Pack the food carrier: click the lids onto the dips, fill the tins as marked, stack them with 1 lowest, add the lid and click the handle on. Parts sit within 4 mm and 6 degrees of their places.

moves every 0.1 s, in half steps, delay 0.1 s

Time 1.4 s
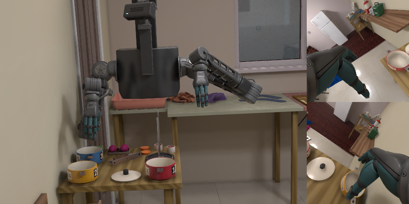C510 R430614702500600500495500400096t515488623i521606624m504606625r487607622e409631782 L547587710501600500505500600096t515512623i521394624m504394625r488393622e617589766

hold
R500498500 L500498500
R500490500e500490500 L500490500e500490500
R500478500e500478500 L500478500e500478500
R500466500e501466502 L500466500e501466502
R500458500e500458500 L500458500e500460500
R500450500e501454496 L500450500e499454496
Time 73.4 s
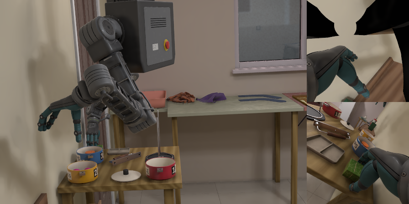C510 R416660792501599485497485401063t515508625i521586625m504586626r487587622e464558785 L428573555477597511587526459096t515512623i521394624m504394625r488393622e483577608

Rt500511500i500488500m500488500r500488500
Rt500510500i500495500m500495500r500495500
Rt500503500i500495500m500495500r500495500
Rt499503500
Rt500501499i500497499m500498499r500493500
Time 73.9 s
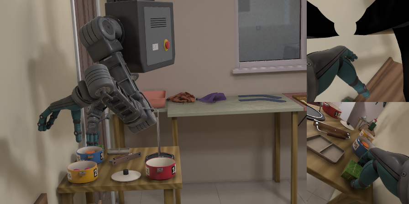C510 R416660792501599485497485401043t515517625i521575626m504574626r487575622e464558785 L428573555477597511587526459096t515512623i521394624m504394625r488393622e483577608

Rt500508499i500495499m500497499r500493500
R501500502
R501496502
R500490500500498500500
R507478496500492500500t500507499i500496500m500498500r500497499
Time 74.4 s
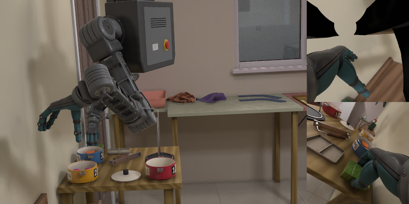C510 R416659792501599485498485401039t516518625i521572625m504572625r487570622e466557786 L428573555477597511587526459096t515512623i521394624m504394625r488393622e483577608

R517466487500486500500
R536460474500480500500t499508499r500497499e578476566
R552458461500476500500i500496499m500498500r500496500e579470561
R565454449500472500500e577468554
R573450441498468501500t499506499i500497499e572466545
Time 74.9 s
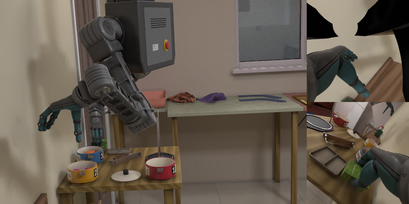C510 R426649785503599486516486402038t516519625i521571625m504571625r487568622e485551801 L428573555477597511587526459096t515512623i521394624m504394625r488393622e483577608

R579452431498464499500r501497499e561468535
R579456425498462499500t499505499i500498500e551472528
R575464419498462499500e540478518
R577474417498464499500t499507499e530486511
R574484414499464498500i500497499
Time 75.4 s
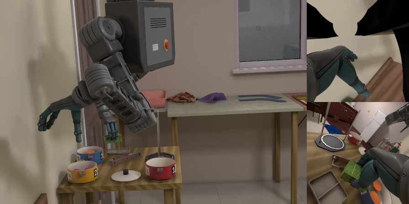C510 R446639765508599487547485413039t516517625i521572626m504571625r487568622e498544808 L428573555477597511587526459096t515512623i521394624m504394625r488393622e483577608

R570494408500464500500
R568498407500464500500
R568500407499464498500t499508499
R568502407499464498500t500509499i500496500
R568502407498464499500t500510499e480528481
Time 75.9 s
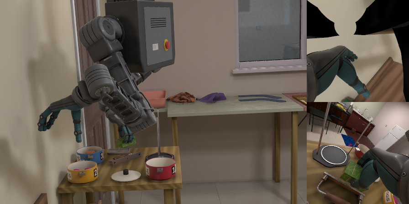C510 R465638741512599491572484433038t516518625i521571625m504571625r488568622e498548805 L428573555477597511587526459096t515512623i521394624m504394625r488393622e483577609

R568500407498464501500
R567500409500464500500t499508499i500497499
R568500407499466498500t499506499r500497500
R570500406499466498500i500498499
R568500407500464500500t499505500i500498500
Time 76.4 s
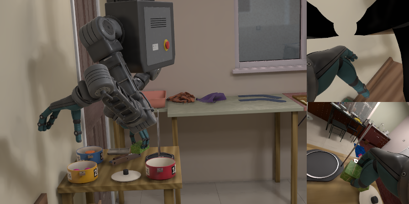C510 R483638716515599494590484459038t516518625i521571625m504571626r487568623e492559796 L428573555477597511587526459096t515512623i521394624m504394625r488393622e483577608

R568502407500464500500t499505499r500497499
R567502409500466500500
R564502414500468500500
R548510433499472498500
R527522462499478498500
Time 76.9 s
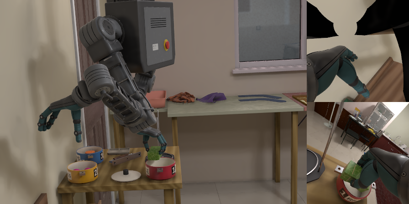C510 R500639694516599498598483488039t516517625i521571626m504571626r487567622e484572778 L428573555477597511587526459096t515512623i521394624m504394625r488393622e483577608

R510522485500486500500t499507499
Rt499508499
hold
R501500502
hold
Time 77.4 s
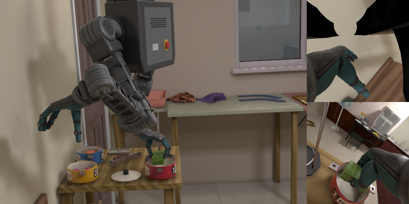C510 R501641692516599499598484494039t516517625i521571626m504571626r487567622e483574774 L428573555477597511587526459096t515512623i521394624m504394625r488393622e483577608

Rt499507499
hold
hold
hold
Rt499506500
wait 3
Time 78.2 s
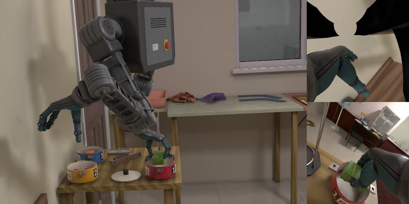C510 R501642692516599499598484494039t516517625i521571626m504571626r487567622e483574774 L428573555477597511587526459096t515512623i521394624m504394625r488393622e483577608

Rt499506499
hold
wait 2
Ri500498500
hold
hold
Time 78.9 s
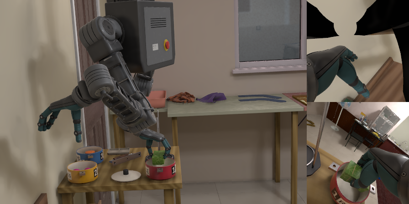C510 R501642692516599499598484494039t516517625i521571626m504571626r487567622e483574774 L428573555477597511587526459096t515512623i521394624m504394625r488393622e483577608

hold
hold
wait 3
R505510495
R509524489498500499500
R508544492
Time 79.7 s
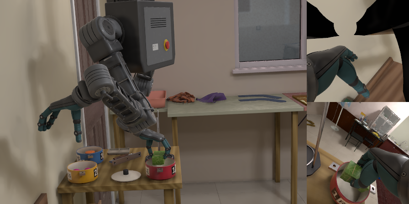C510 R502643692517599499598483494039t516517625i521571626m504571626r487567622e483575773 L428573555477597511587526459096t515512623i521394624m504394625r488393622e483577608

R503556497
R498550501
R498534501
R500524500
R500518500
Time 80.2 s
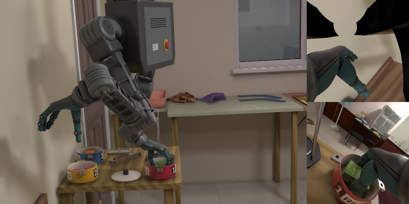C510 R503654691517599499598483495039t516517625i521571626m504571626r487567622e484577769 L428573555477597511587526459096t515512623i521394624m504394625r488393622e483577608

R500510500
hold
hold
R498500499
R496500499t499504500i500499500m500501500r500499500
Rt499501500i500503500m500504500r500505500
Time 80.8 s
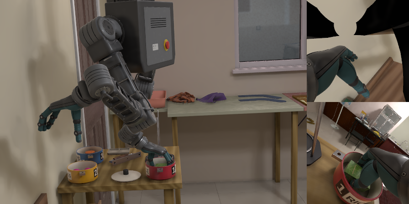C510 R503656691517599498598483495039t516517625i521572626m504571626r487567622e484577769 L428573555477597511587526459096t515512623i521394624m504394625r488393622e483577608

R498496501t499499499i500506499m500506499r500510499
R498482501500504500500t499499499i500505499m500506500r500509499
R499462502501506502500i500504499r501507499
R496434507501512504500
R488418518504516505500i500501500r500501500
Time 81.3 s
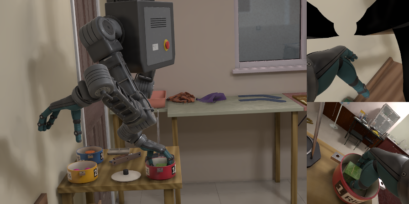C510 R502651691516599498598484491048t515515624i521578625m504578626r488579621e485575773 L428573555477597511587526459096t515512623i521394624m504394625r488393622e483577608

R472420541504522505500r500499500
R455438562504524505500i500499500
R442468578502522506500
R436494584502520506500
R434512586504518505500
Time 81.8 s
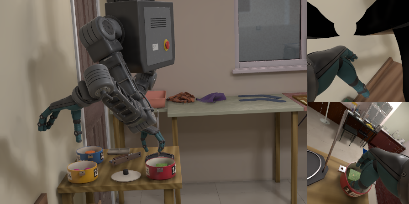C510 R491636705510599498596489472049t515515624i521578625m504579626r488579621e489564791 L428573555477597511587526459096t515512623i521394624m504394625r488393622e483577608

R434520586504518505500
R434522586501518504500
R434522586501516504500
R434522586502516506500
R434522584504516505500e500470523
